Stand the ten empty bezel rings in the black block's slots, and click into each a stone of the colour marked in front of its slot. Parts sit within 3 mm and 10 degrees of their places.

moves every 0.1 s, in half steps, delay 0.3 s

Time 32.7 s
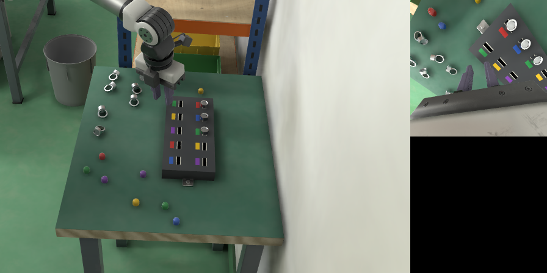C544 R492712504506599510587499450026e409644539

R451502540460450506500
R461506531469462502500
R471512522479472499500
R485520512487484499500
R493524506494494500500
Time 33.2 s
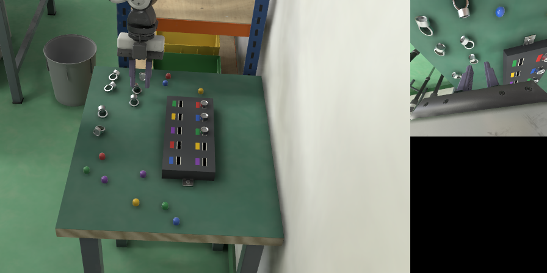C544 R477712516500595470600500500026e390654548

R499520502498498501500
R498512501
R500504500
hold
hold
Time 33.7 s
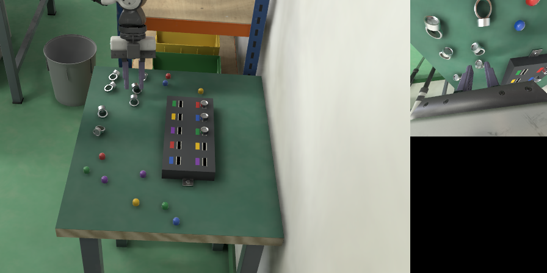C544 R474717519504593462599500510026e382661550

R500500500
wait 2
R499508498
R500516494
R502522491
R501524489
R500520492
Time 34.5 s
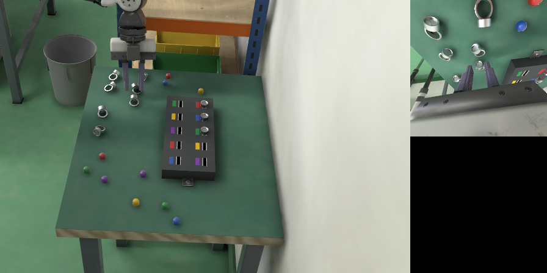C544 R474718518504593463599500510026e382661550

R500514494
hold
hold
hold
hold
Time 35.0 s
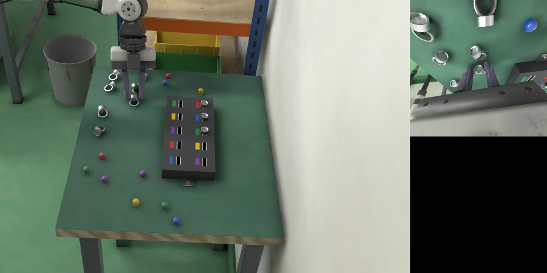C544 R474723516504593463599500510026e382663550

R500500500500500500492
hold
hold
hold
hold
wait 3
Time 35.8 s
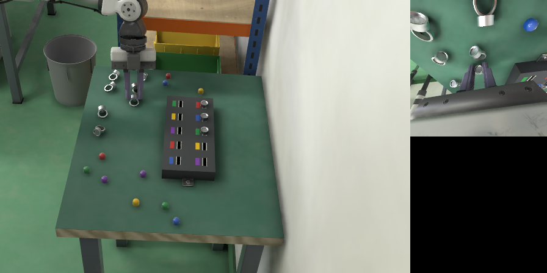C544 R474723516504593463599500510019e382663550

R500496500
R500490500
R502474499502502499500
R505460497504506501500
R513452488511514501500
R525452479518522499500
R540464463529536499500
R553476451538548496500
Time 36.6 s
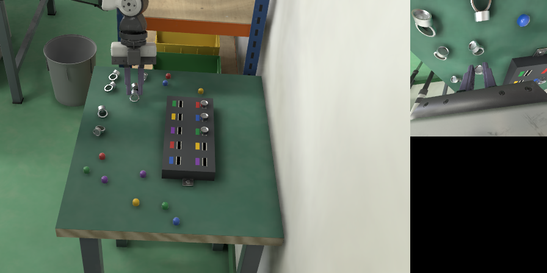C544 R475718516503593464600500508019e383660550

R563486442545558492500
R568492437548562485500
R569494432548564477500
R568492430546566471500
R568492430543566466500
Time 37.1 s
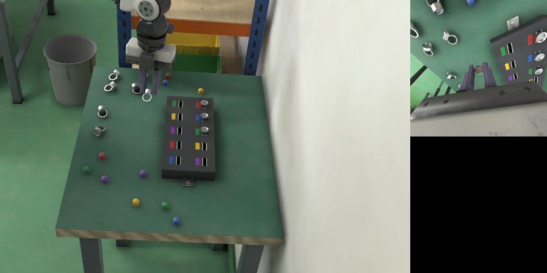C544 R486709506498600492596500472019e403648543

R567494431538566463500
R565496431532566458500
R563496432527564454500
R555496436519560454500
R547498444512554460500
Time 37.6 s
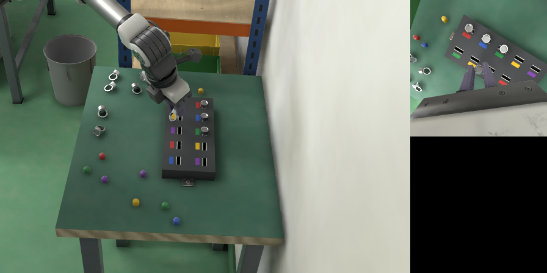C544 R504708487531592525562500422019e419639531

R537500459508542467500
R526502472504530474500
R514504484500518485500
R506506492500508494500
R501506498499502496500
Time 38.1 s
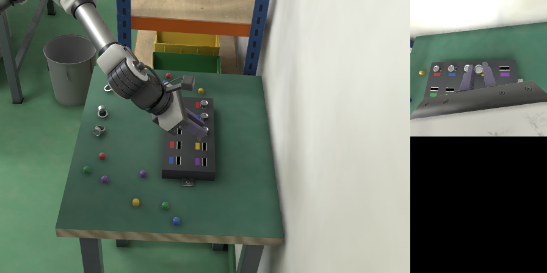C544 R518707471573568512515501401019e420642531

R500506500
hold
hold
hold
hold
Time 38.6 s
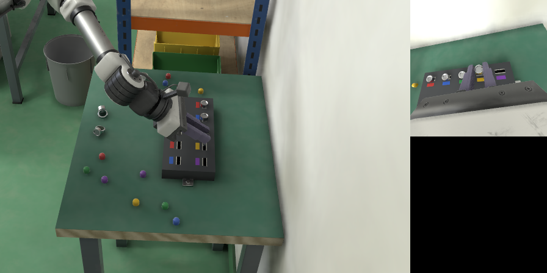C544 R520708469579562505506500400019e419646533

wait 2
R502504499
R502508499
R500510500
R500510500
R500510500
R500512500
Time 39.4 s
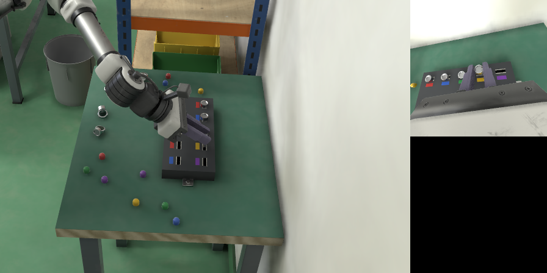C544 R520710469579562505507500400019e420647533

R500512500
R500512500
R500510500
R500512500
R498512501
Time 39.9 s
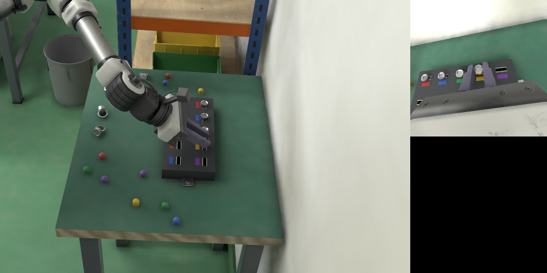C544 R520713469579562505507500400019e420649533

R498510501
R500504500
hold
hold
R500500500500500500507
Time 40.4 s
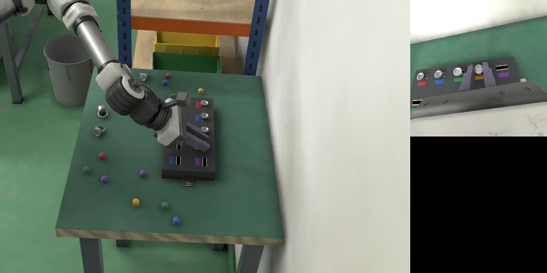C544 R520715469579562505507500400019e421651533

hold
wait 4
R500498500
R500494500
R498488501501498502500
R493484504499496504500
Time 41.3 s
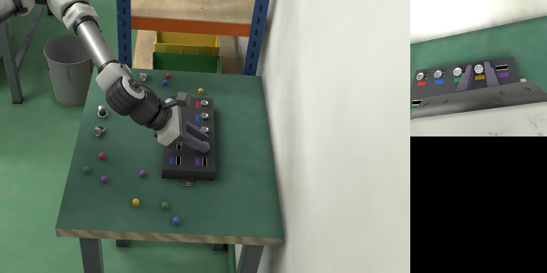C544 R520715469579562505507500400026e421651533

R484488508498488509500
R472492518498478515500
R455496524495464526500
R441498534490454534500
R430498539485444537500
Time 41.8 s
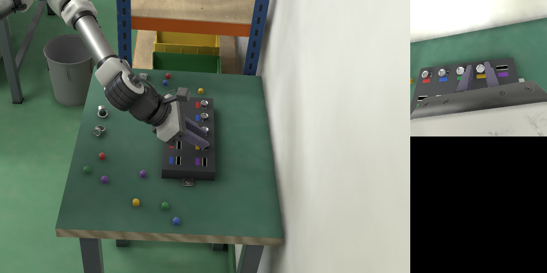C544 R518713470576564508511500401026e420647533

R421500546480438541500
R417502547475436540500
R415502547470436537500e467512525
R415500547466436534500
R415500547463436531500
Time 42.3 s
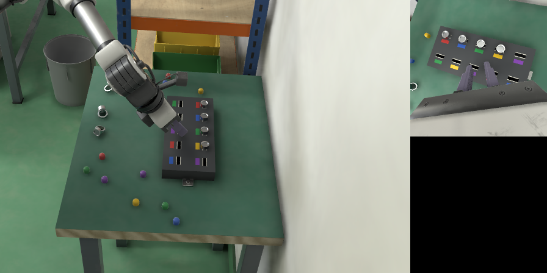C544 R500712480541587527557499418026e418640532

R417500547459436523500
R417502547456436520500
R417502547454436514500
R419500546455438508500
R424500543457442503500
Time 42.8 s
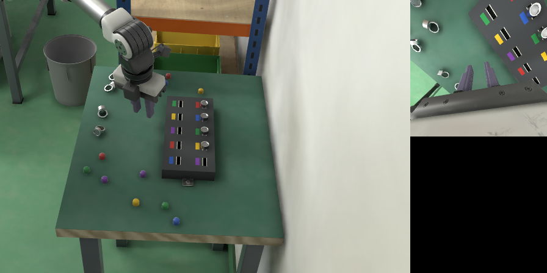C544 R480712491506599511591499458026e406645541

R432502539463448500500
R447508528470460497500
R462512520479472497500
R478520512489484499500
R491524506496492499500
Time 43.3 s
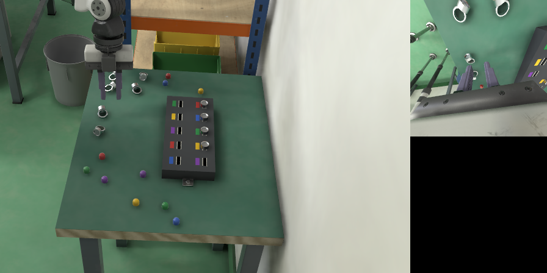C544 R458712504505595470599500516026e367660551

R496520501
R498512501
hold
hold
hold
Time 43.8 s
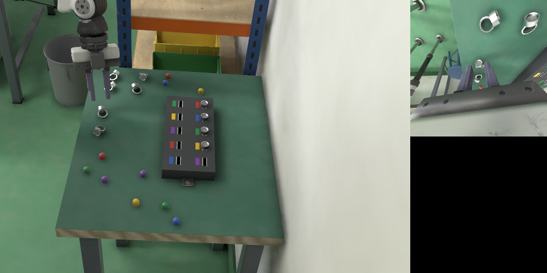C544 R454716506510593464596500527026e360664550

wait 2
R501508498
R503516495
R504522491
R504524491
R502520493
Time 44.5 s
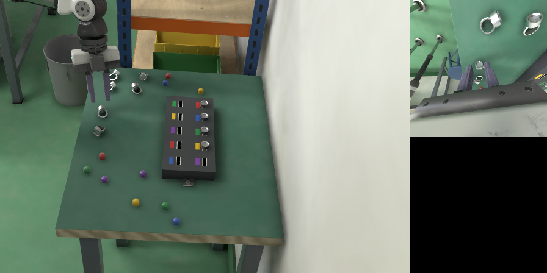C544 R454719506510593464596500527026e361665550

R501514496
hold
hold
hold
R500500500500500500491
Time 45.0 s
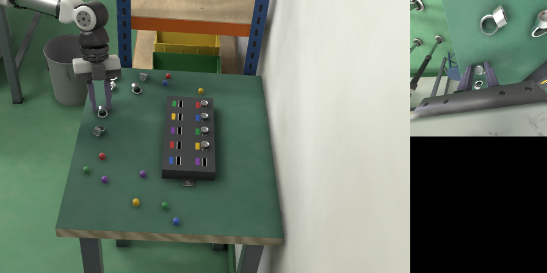C544 R454723504510593464596500527026e362667550

hold
hold
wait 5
R500496500
R502488499
R504474499
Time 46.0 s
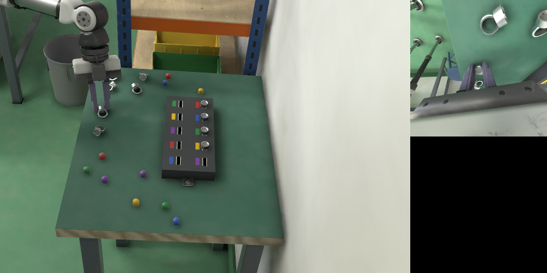C544 R454723504510593464596500527019e362667550

R505462497502504501500
R516454490509514504500
R530452482516522504500
R550464468526536504500
R564476460533546502500
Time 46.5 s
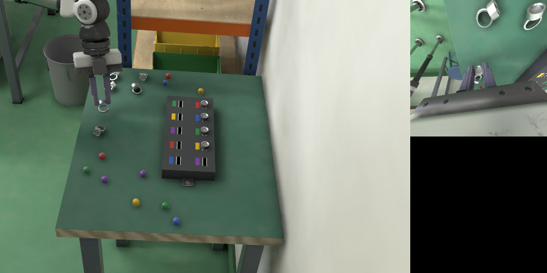C544 R455717503508593465597500524019e363664551

R576486451539556500500
R583492447544560495500
R586494442544562488500
R586494442543564484500
R584494441542564479500
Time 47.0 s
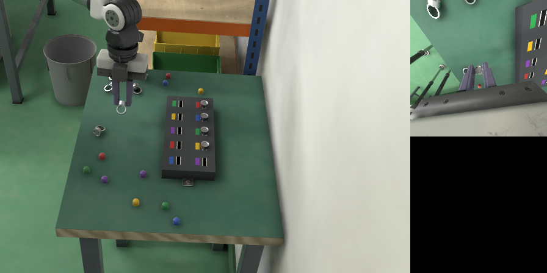C544 R474709492499600496598500479019e399648544

R583494439538562473500
R581496439535562468500
R581496439532564465500
R579496440527564462500
R575496441522564459500
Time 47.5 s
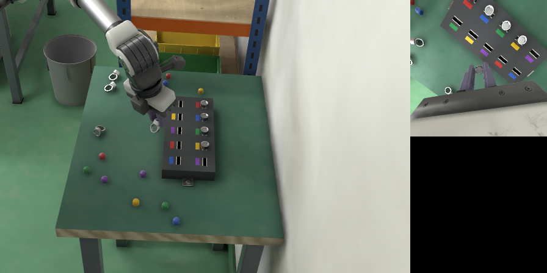C544 R496708476527593527570500428019e423639528

R569498447516558460500
R560498451511552464500
R546500463506542469500
R533502475503530479500
R517506487499518488500
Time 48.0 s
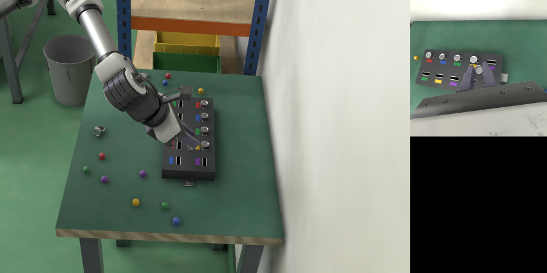C544 R515707460569571516522501402019e428640524

R509508496498508494500
R502508499
R500504500499502498500
R500502500
hold
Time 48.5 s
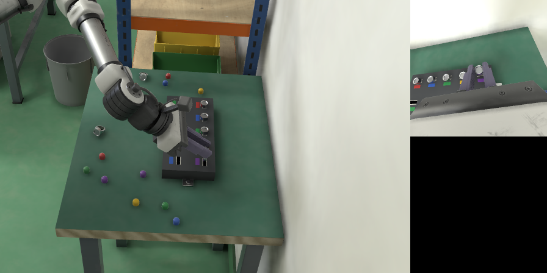C544 R520708456578562505507500400019e428643526

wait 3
R500502500
R500504500
R500506500
R500508500
R500510500
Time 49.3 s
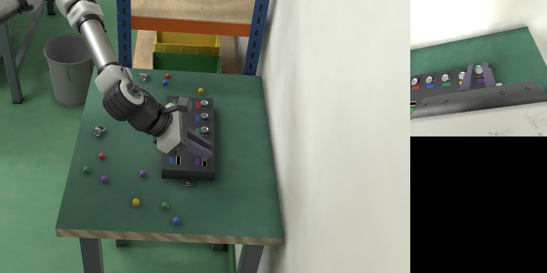C544 R520708456578562505506500400019e428644526

R500512500
R500512500
R500512500
R500512500
R500512500
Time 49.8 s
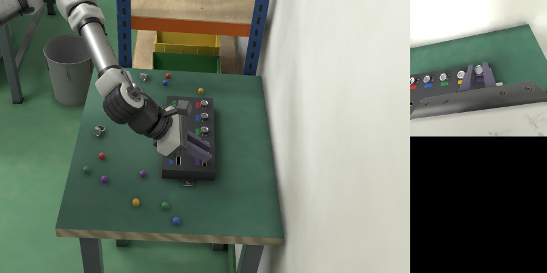C544 R520711456578562505506500400019e428646526

R500512500
R500512500
R500510500
hold
hold
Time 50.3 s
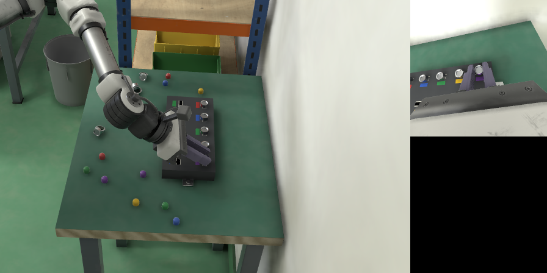C544 R520714456578562505506500400019e429648526

R498500501500498500507
hold
hold
hold
hold
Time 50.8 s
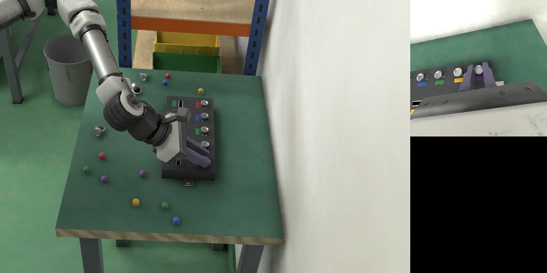C544 R520715456578562505507500400019e429649526

hold
R502498499
R500494500
R499484502
R496476509501496502500
R487476522499488504500
R479482539498478509500
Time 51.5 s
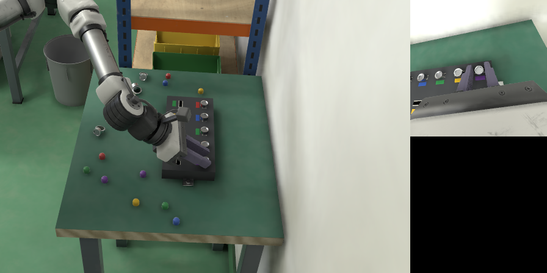C544 R520714456578562505507500400026e429648526

R467490563497466511500e480484511
R455496582496456516500e475488517
R447500599494446518500
R442500608492442519500
R439502613489440520500
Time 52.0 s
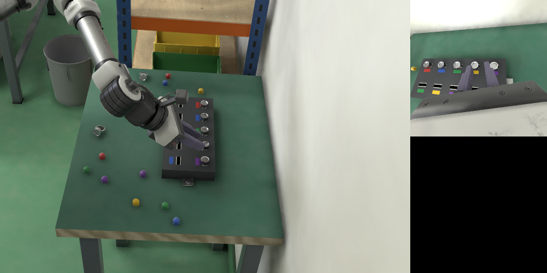C544 R513710470569569522531500405026e424643529

R439500613486438518500
R439500613486438516500
R439500613483438515500
R439500613482438511500e444510531
R440502611482440509500e440514532
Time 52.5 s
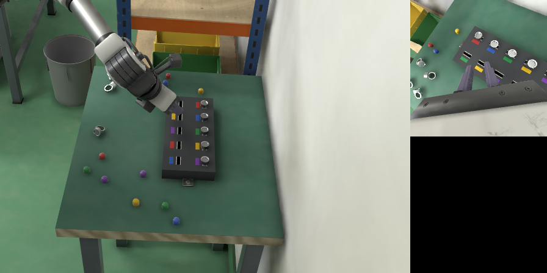C544 R497710499538582544576500435026e413640535

R445502604481444507500e445514527
R450502592483450507500
R461512570488460503500
R472522551492472502500
R483530529494484502500
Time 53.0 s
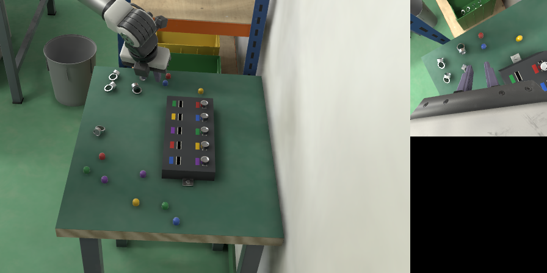C544 R482710527507591541598500483026e398643543

R491530515498492501500
R499522504
R502512499
R499506498
hold
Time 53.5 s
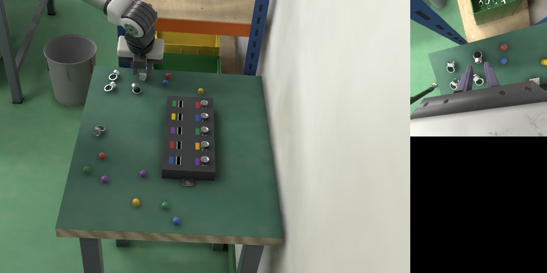C544 R478716535500593537600501498026e395646545

R500500500
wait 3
R501508504
R502516506
R500522508
R501524510
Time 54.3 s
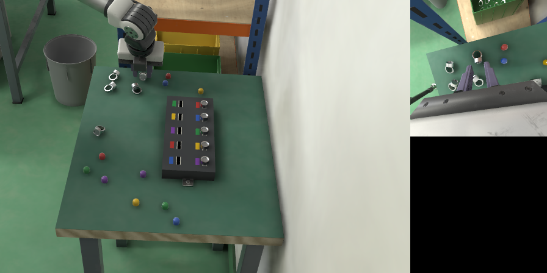C544 R478717535500593538600501497026e395647545

R500520508
R500514506
hold
hold
hold
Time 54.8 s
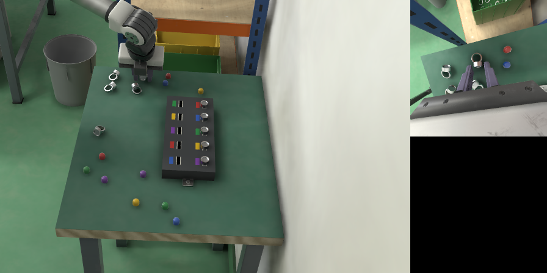C544 R478723537500593538600501497026e395650546

R500500500500500500492
hold
hold
hold
hold
hold
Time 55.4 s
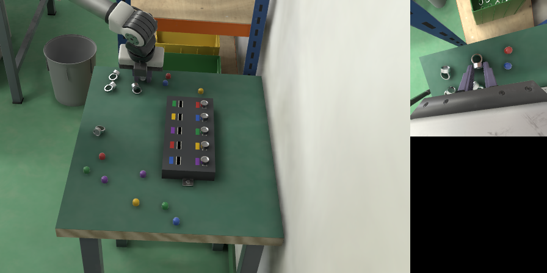C544 R478723538500593538600501497019e395650546

R500496500
R502490499
R501474498498498501500
R503460495496496499500
R508452492489486499500
R516452483481476499500
R526464472470462497500
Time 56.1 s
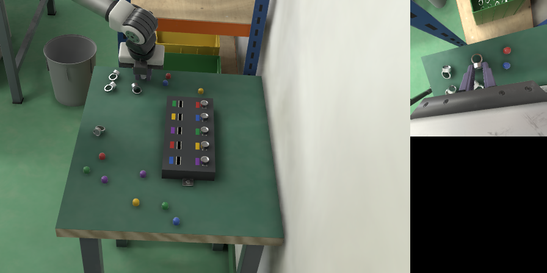C544 R479720537500593537600501498019e395649545

R532476465463450493500
R539488461455440487500
R543492458453436479500
R543494458455434472500
R543494458458432468500
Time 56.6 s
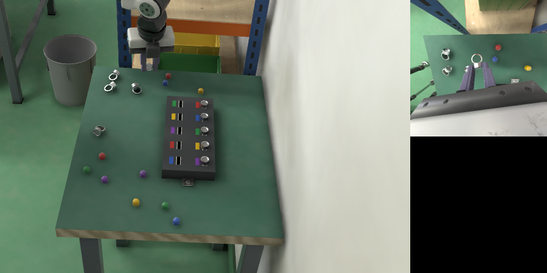C544 R485709530496599512595500530019e399650544

R541496458461432463500e451562519
R539496459466432457500e437558519
R537496459473432453500
R535498460481432451500
R533494460487438452500e456542505
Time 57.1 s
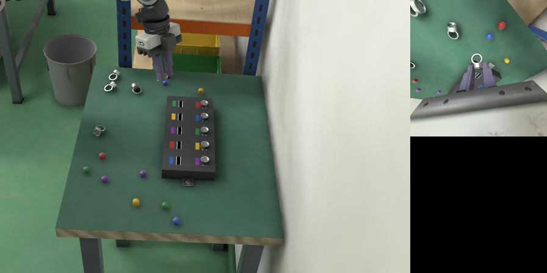C544 R496708519528594479559501581019e389664548

R525496462491446457500e477554500
R519498468495456464500e497554495
R515498477497468474500
R509502487500482484500
R505506495500490492500
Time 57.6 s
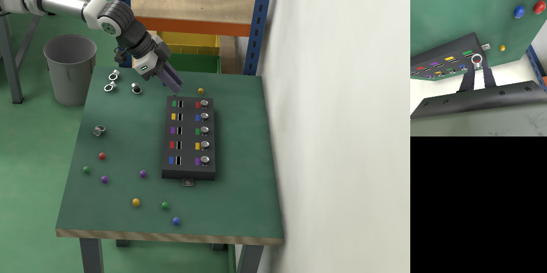C544 R504707509571570495507500600019e381676549

R501506498
R500504500
hold
R501502502
hold
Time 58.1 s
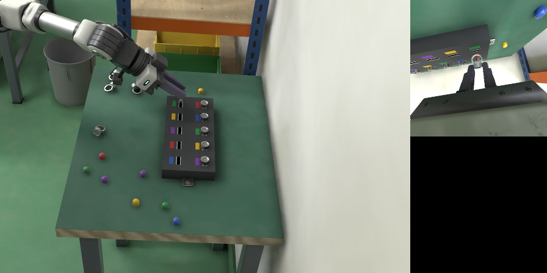C544 R506708506578562504494501600019e382682548

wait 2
R500502500
R500504500
R500506500
R500508500500502500500
R500510500
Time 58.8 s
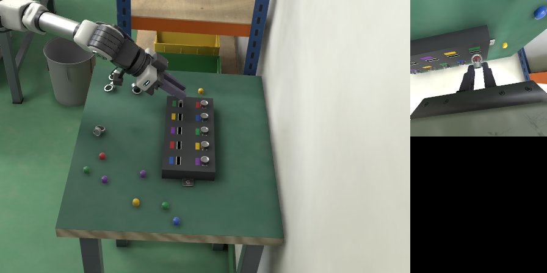C544 R506708506578562504494501600019e382682548

R500512500
R500512500
R500512500
R500510500
R500510500
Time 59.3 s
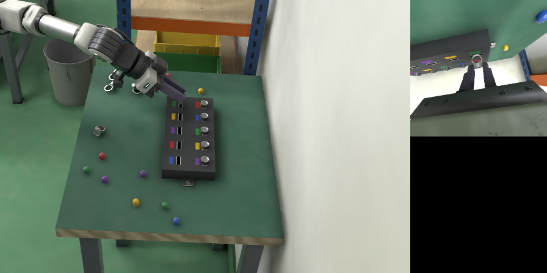C544 R506711506578562503495501600019e381684548

R500512500
R500512500
R500510500
hold
hold
